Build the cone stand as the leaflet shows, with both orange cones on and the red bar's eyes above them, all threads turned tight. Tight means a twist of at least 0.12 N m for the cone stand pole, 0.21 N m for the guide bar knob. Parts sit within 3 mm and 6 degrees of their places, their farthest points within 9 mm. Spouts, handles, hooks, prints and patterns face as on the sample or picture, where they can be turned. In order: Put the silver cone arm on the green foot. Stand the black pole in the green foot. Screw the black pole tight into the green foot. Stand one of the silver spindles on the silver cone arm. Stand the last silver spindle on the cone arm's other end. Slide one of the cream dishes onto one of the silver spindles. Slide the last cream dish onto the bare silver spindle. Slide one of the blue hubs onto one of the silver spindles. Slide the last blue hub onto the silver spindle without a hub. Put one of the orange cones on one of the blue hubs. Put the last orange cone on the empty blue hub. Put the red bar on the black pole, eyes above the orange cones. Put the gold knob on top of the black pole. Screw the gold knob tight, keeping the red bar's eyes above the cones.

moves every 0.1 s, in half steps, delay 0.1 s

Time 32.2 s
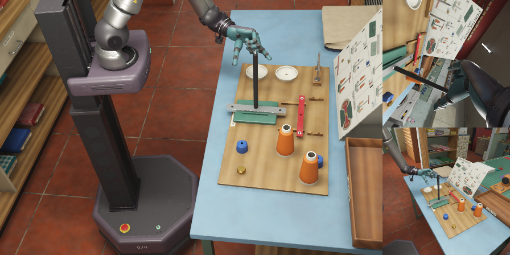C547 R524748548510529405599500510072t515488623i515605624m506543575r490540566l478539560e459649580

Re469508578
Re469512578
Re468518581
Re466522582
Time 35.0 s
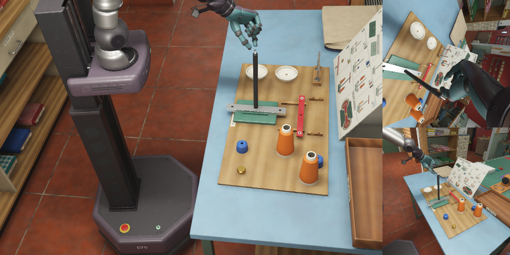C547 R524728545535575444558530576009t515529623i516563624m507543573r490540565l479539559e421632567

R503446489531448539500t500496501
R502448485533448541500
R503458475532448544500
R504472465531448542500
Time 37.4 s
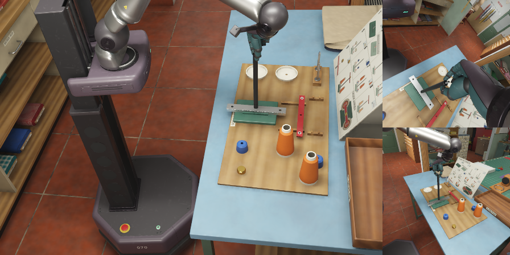C547 R526732534500600500478500598004t516533623i516560624m506543572r490541564l479540558e466652553

Rt499493501i499507501m500500502
R498498501t500497500m500501501
Rt500499500i500501500
R498498501
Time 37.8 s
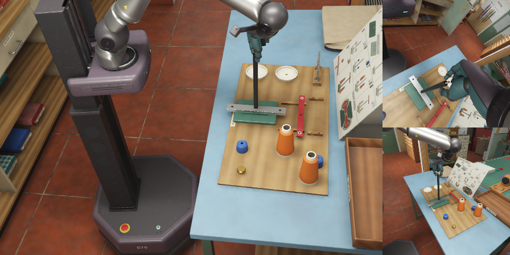C547 R526732534500600500478500598014t515527624i515567625m507544574r490540566l478539559e466652553

hold
R498498501
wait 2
R497498499t500505500i500496500
hold
R494496499499500498500t500505500i500496500
R494496499497502499500t500504500i500495500
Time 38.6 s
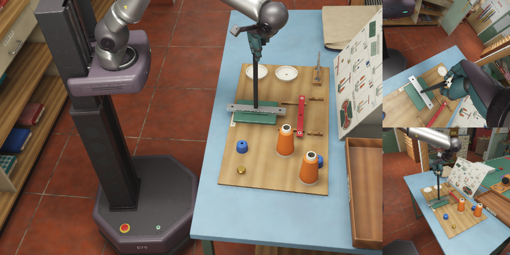C547 R526732535500600500478500598010t515530624i515564625m507544574r490540566l478539559e466652553

R496498500499520498500t500499500
R498498501500544500500i500495500e484484512
R497498499500578500500i500495500
R499498498500606500500i501495500
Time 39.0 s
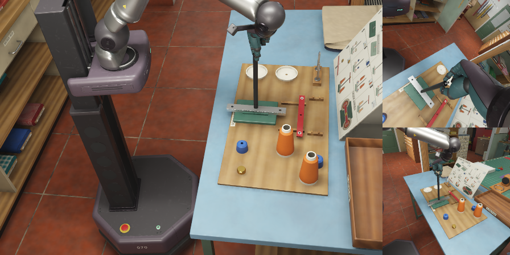C547 R525731535500600500488501599007t515530625i516560626m507544575r490540566l478539559e464651554

R499498498500626500500t501505499i501496499
R498498497501634497500t501512497i502490496m500500497r500500498l500501498e415446545
R498498497501636497500t502518495i503484493r500500497l501500497
R496498498501636497500t503518494i503482492m500500497l501501497
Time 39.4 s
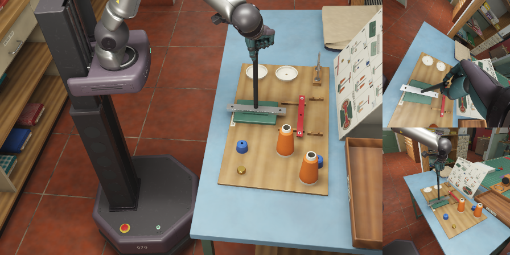C547 R526731535500600499552501586005t514531624i516557626m507544574r490540566l478539559e453643560

R496498498501634497500t503518494m500500497r500500497l501501497
R496498498499630498500m500500497r500500497e416472554
R496498498499620498500m500500497l500500498
R496498498499610498500t504517495i502482493m500500497r500500497l500500498
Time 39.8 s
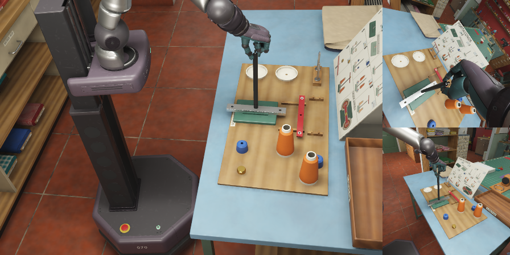C547 R526732534499600500597501524003t513533624i517558625m507544570r490540562l479540555e438636568

R496500498499602498500e492516604
R496500498499602498500t505516495m500500497r500501497l500501498
R497500499497604499500
R497498499496608500500t503515495m500500497l500501498
